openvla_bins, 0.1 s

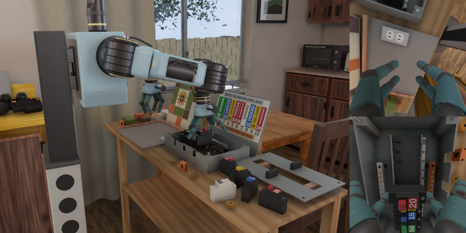R 127 78 1277, 8 99 14, -86 14 -49, 112, tips 19 -92 115, 19 92 115, -19 44 133, -19 -45 132. L -107 -30 1452, 1 97 26, -70 20 -69, 35, tips 19 25 131, 19 -26 131, -19 -25 131, -19 25 131. Base. Camera 497, -2 -96 -26

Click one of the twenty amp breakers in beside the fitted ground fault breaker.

128 128 128 128 127 127 255 128 128 128 128 128 128 128 128 128 128 128 128 128 128 128 128 128 128 80 128 128 128 128 128 128 128 128 128 128 128 128 128 128 128
